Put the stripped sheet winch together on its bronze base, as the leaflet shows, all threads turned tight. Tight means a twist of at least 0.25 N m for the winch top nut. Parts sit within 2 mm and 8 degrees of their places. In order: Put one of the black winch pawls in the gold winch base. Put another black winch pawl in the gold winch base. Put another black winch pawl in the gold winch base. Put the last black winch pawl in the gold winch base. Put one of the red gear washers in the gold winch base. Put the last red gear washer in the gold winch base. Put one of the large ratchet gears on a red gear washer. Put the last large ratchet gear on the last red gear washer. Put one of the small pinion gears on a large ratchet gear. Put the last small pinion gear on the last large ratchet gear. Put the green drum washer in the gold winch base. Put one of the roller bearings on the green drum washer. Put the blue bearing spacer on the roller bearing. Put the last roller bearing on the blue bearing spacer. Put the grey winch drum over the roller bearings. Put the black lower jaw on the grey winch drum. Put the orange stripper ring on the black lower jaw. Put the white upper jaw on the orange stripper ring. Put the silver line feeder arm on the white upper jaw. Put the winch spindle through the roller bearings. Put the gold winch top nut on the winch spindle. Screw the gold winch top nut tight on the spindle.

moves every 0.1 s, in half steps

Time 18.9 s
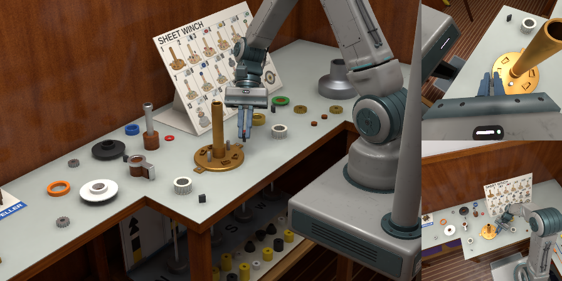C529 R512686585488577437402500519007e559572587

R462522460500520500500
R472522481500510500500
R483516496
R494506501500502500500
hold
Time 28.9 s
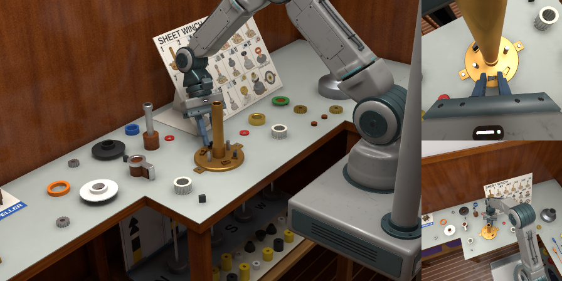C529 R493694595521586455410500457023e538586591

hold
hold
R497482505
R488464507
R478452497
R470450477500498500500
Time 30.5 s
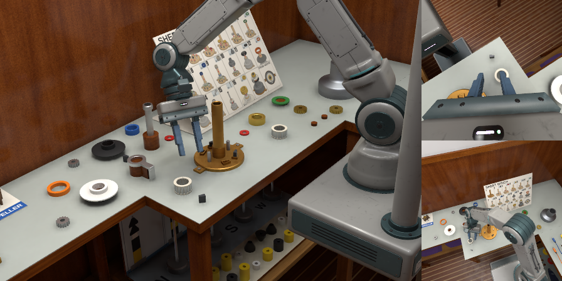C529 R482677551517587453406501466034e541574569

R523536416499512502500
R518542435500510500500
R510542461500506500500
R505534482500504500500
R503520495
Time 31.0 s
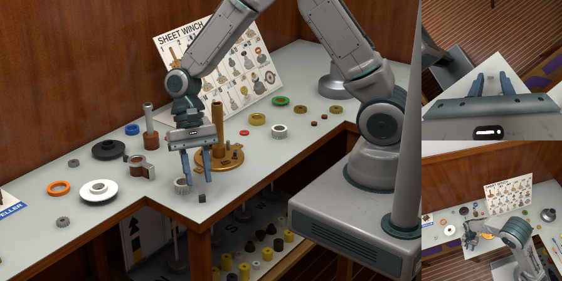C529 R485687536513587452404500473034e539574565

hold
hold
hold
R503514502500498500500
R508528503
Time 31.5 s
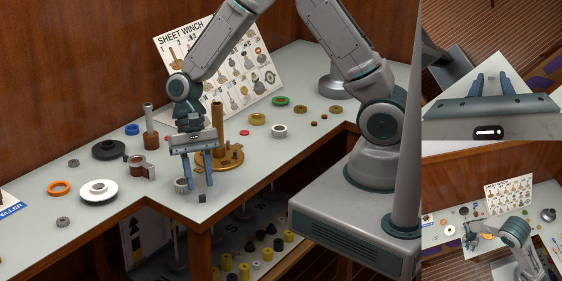C529 R486690536514587452404500473034e538575566

R506534502500498500500
R504530501
R503524499
R500516500
R500508500
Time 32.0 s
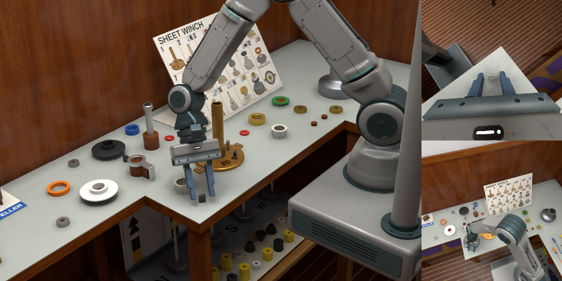C529 R487697536514587452404500472034e534578567

hold
hold
R500500500500500500476
hold
hold
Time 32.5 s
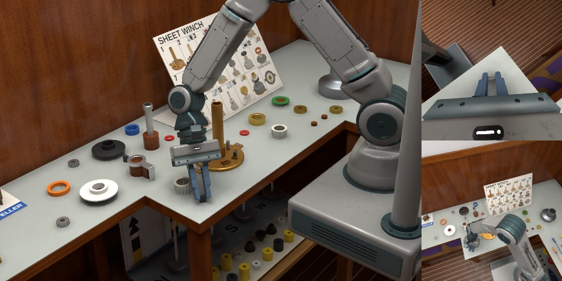C529 R487697536514587452404500472015e534578567

hold
hold
hold
R502500501500500500490
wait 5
R498478506500496500500
R497458515500492500500
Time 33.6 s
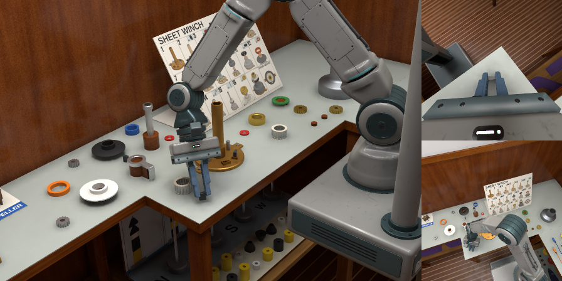C529 R487694537515587452404500470015e535578567

R495454533500482500500
R493466549500472500500
R490478561498464499500
R490484564498462499500
R489488565500462500500
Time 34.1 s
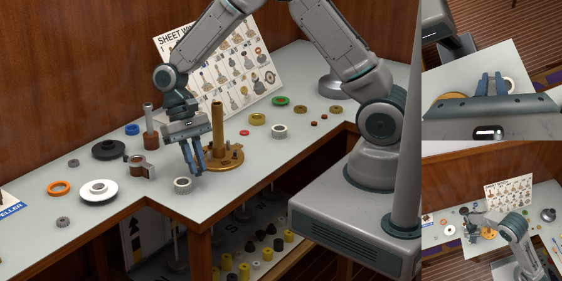C529 R485687551528586458417500445015e535579570

R491492566502462501500
R491494566502462501500e484522528
R493496568500462500500e484522528
R496498570500464500500
R499500572500464500500
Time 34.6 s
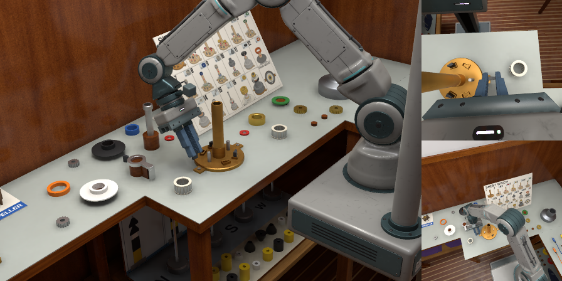C529 R483685569540587470440500420015e531584577

R501502573500462500500
R502504574502462501500
R509508572502464501500
R515514563502468501500
R517520543500478500500
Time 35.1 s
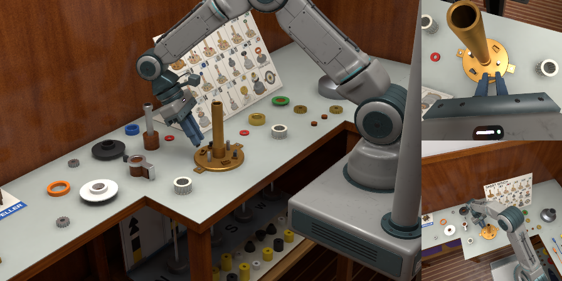C529 R485687588547587484468499405015e529588582

R518524520501488498500
R514516505
R506506499500498500500
hold
hold
R502502501
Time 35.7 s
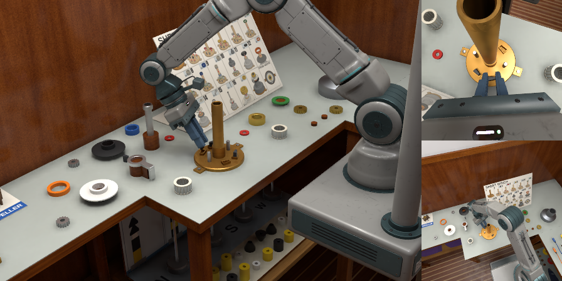C529 R487690589548586486472500404015e529589583

R505506503502498501500
R503510502
R502512501500498500500
R500514500
R500514500
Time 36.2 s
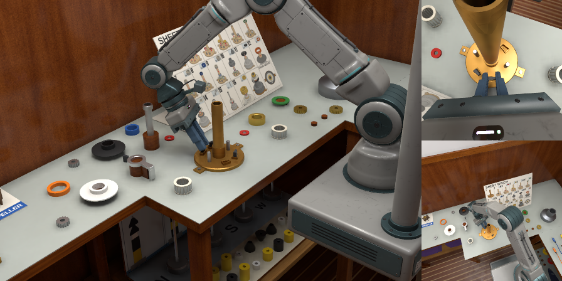C529 R487693589548587487473500404015e528590583

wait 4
R500500500500500500510
R500500500500500500508
hold
hold
hold
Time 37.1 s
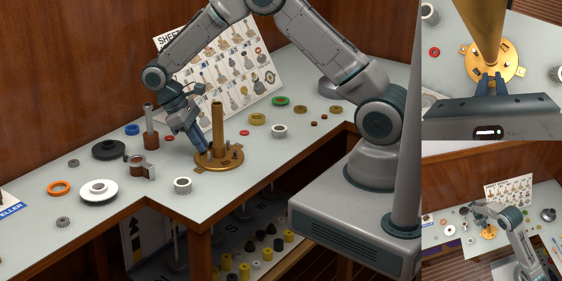C529 R487694589548587487473500404022e528590583

hold
hold
hold
R490482500500498500500
R476464500500492500500
R463456494500480500500
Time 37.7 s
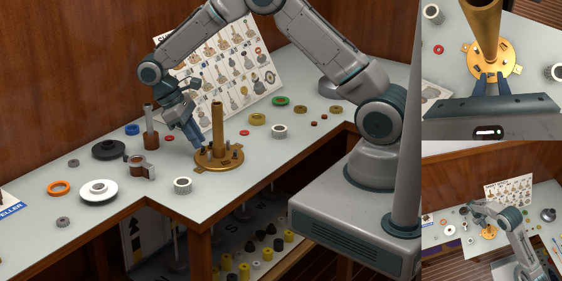C529 R484689589548587489477500403023e527590582

R457462485500468500500
R456474482500462500500
R459484482500462500500
R460488485500462500500
R457490488502462501503
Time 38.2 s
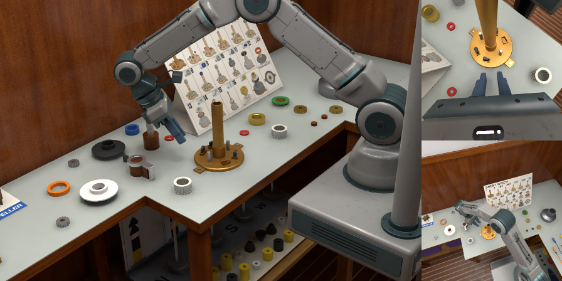C529 R473683585550587505511500401024e522593577

R457494492502462501500
R455496496500462500500
R451496501500460500500
R450496502500460500500
R447496503499462502500
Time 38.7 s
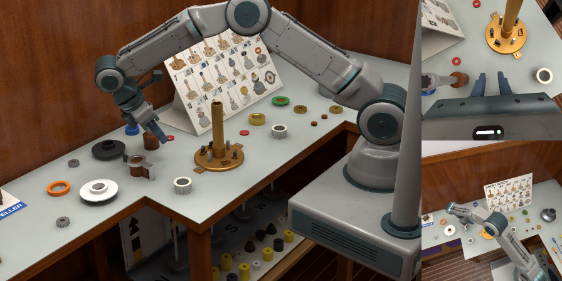C529 R460682584545587523546500411026e516599572

R446498504500462500500
R447498507502462501500
R445500506502462501500
R446500509502460501500
R446504509500460500500
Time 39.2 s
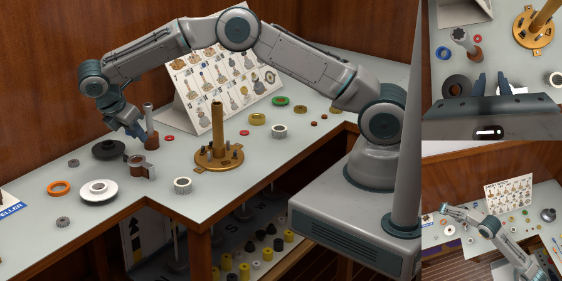C529 R445682586534586537574500433026e510606568

R447510507500462500500
R451518508501466503500
R465528505501476503500
R483532503500488500500
R493522503500496500500
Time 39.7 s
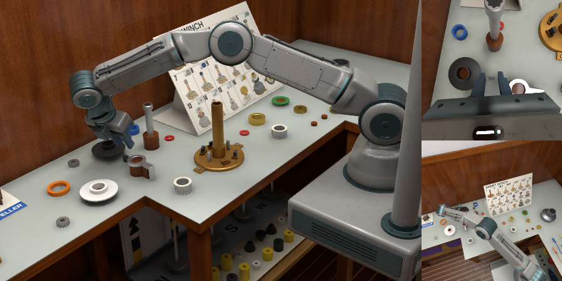C529 R436688587525587543587499450026e506613566

hold
hold
hold
R501520498500492500500
R503536499500484500500
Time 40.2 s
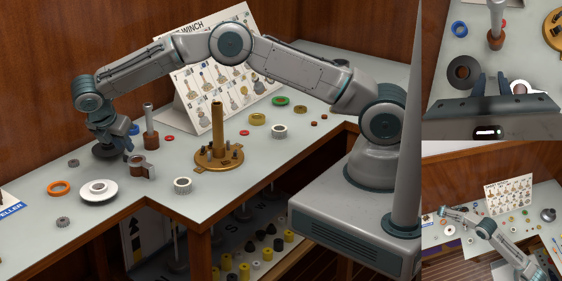C529 R436691587523587544589500454026e506614566

R502536501500488500500
R499526502
R500516500
hold
hold
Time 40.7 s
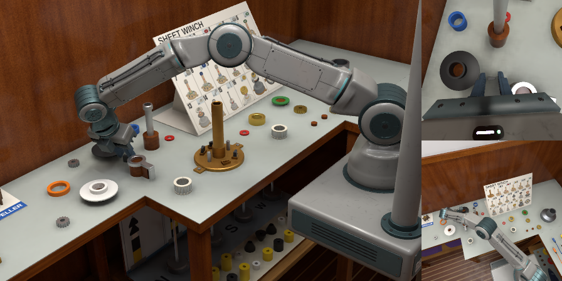C529 R436695588522587545590500457026e505615567

R500498500500500500484
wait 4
R500500500500500500490
hold
hold
R506480499500498500500
R514462497500494500500
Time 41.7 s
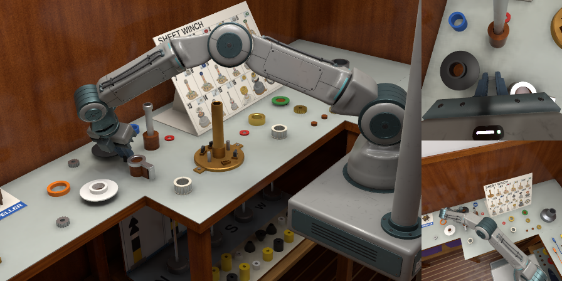C529 R436694587522587545590500457015e506613566

R535454495500488500500e537436513
R556462490500480500500
R576470484500472500500
R591476480500468500500
R597482479500466500500
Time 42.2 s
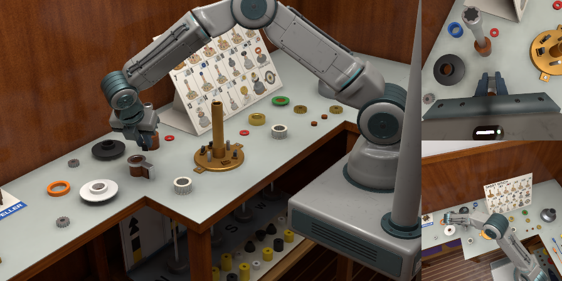C529 R452685584512586549597500477015e520591568

R597486479500466500500
R598488477498466499500
R598490477498466499500
R597494479500466500500
R595498478501464498500
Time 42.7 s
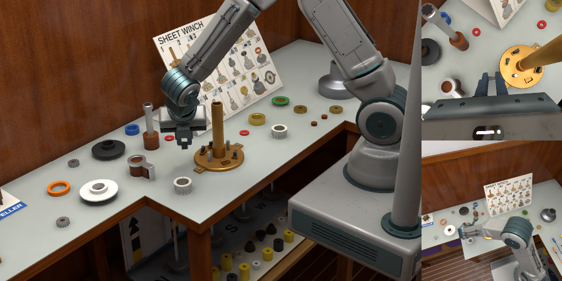C529 R477682579495586550600501509015e543572565

R595504478499464497500
R593512481498466499500
R580520489500472500500
R561526496500478500500
R535528505498486499500
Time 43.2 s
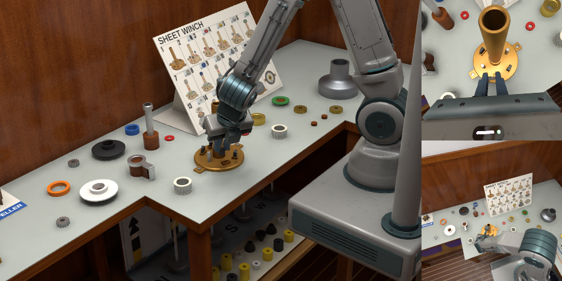C529 R498685575482586547594501535015e559563559

R515526510499492497500
R503518509
hold
hold
hold
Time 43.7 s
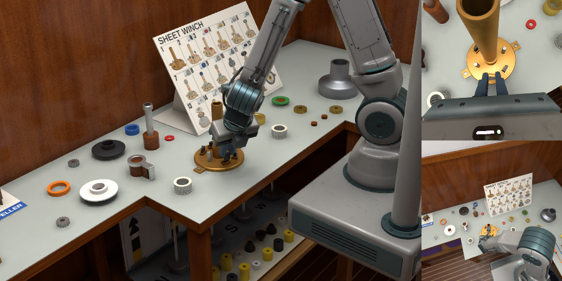C529 R501690577481587546592500540015e557564560

R498502503
R497506505
R498508506
R499508504
R499508502
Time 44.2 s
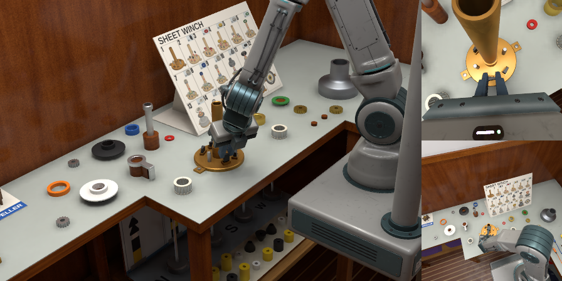C529 R501691578481587546592499540015e555565561

R499510502
R500512500
R501512498
R500508500
hold
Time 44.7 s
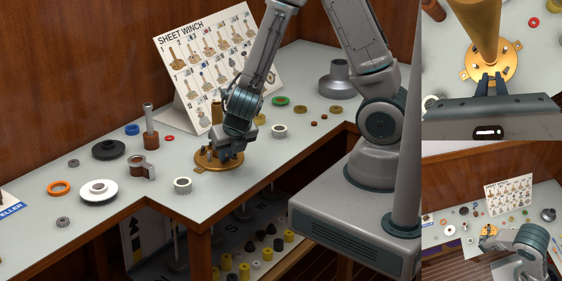C529 R500693578480586546592500540015e553566561

hold
R500504500499500502510
R500504500499500502508
hold
hold
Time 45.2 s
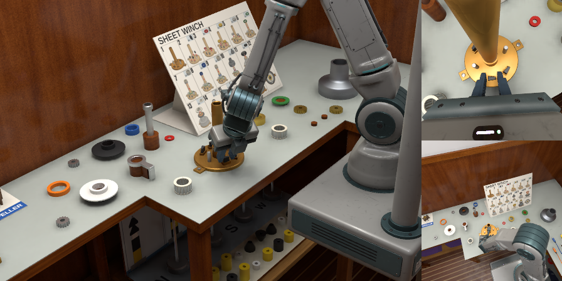C529 R500694578480586546592500540023e553566562

hold
hold
R500482493
R496464485503502499500
R479462485504504501500
R456470494506508502504
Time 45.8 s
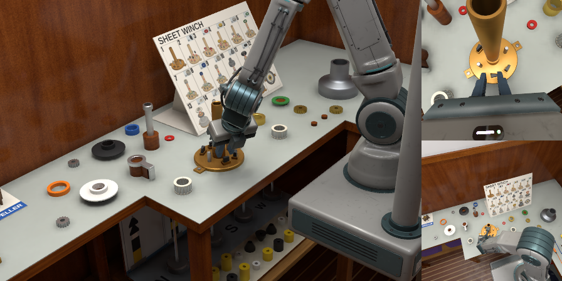C529 R499688576480586548592500538023e556564559

R428482506508512503500
R410490518511514505509
R401496534514514505500
R405498551514512505504e433544527
R422500572514506505500
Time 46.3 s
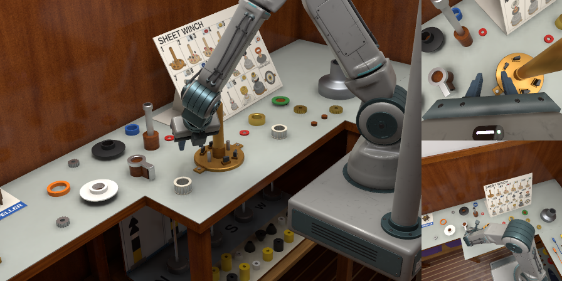C529 R479685580483581557596500528039e541573563

R438500591514498505500
R455502605514492505500
R468506611511490505500
R478514603509490504500
R481520589509490504500
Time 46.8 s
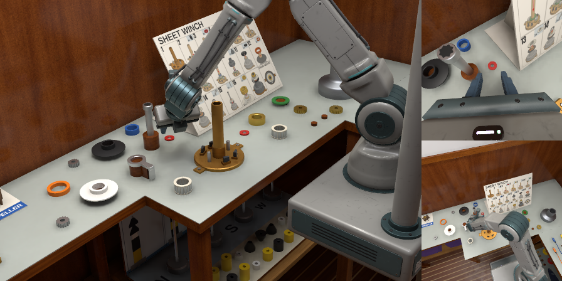C529 R464687608478573565595500532039e535579572

R484526562
R488524538
R494516515
R499506504
hold
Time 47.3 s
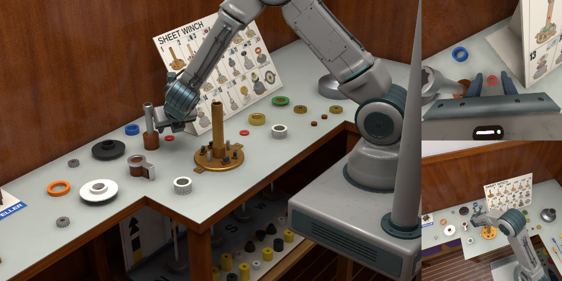C529 R462692618476571566594500534039e532583576

hold
hold
R499514502
R497530505
R497532505
R499522502
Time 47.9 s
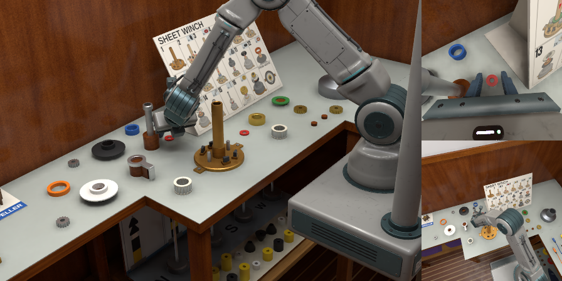C529 R461696618476571566594500534039e529586577

R501510498
hold
hold
R500500500500500500482
hold
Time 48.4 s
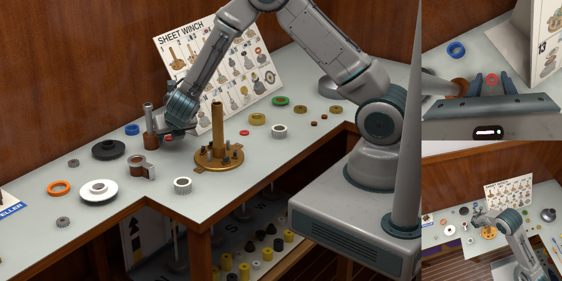C529 R461698618476571566594500534027e528587577

hold
hold
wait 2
R509482487500502500490
R519464472500508500500
R525460459500520500500
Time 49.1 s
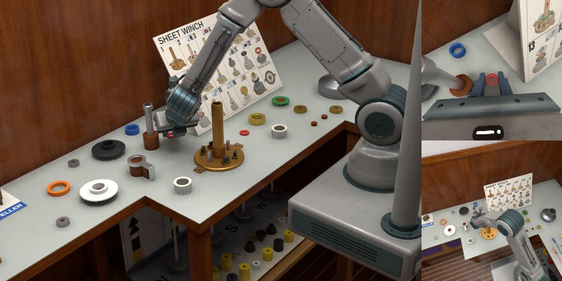C529 R464693614478571567595500530026e531584575

R529472454500530500500
R528480456500536500500
R528484459501538498500
R527488460499538497500
R527490460498536499500
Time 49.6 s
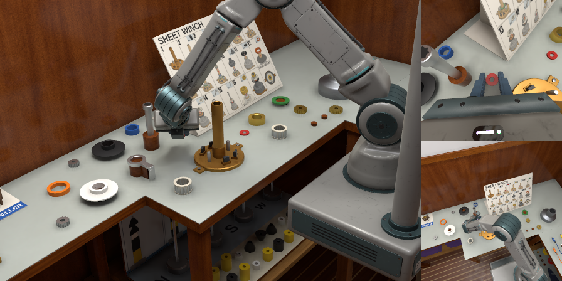C529 R471688603501571571600500498026e530582569

R527490460500536500500
R527490460500536500500
R529492461501536498500e489508495
R529490461501536498500
R530490463500538500500
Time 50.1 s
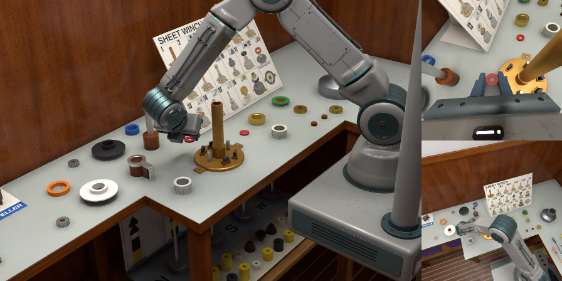C529 R479685592524570567594500466026e527584566

R532490461498538499500
R533492462498536499500
R532494464500536500500
R534496465501536498500
R533502469499534497500
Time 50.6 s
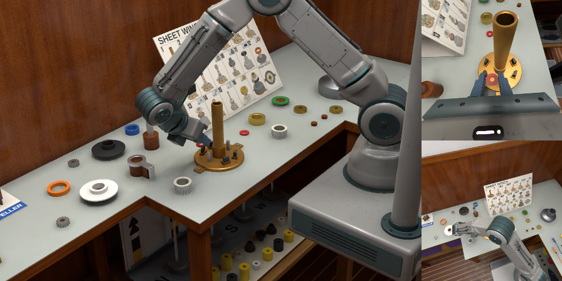C529 R487684582545570555577500437026e526585564

R528512483498524499500
R523518499500514500500
R514514505
R503506502500502500500
R500500500
hold
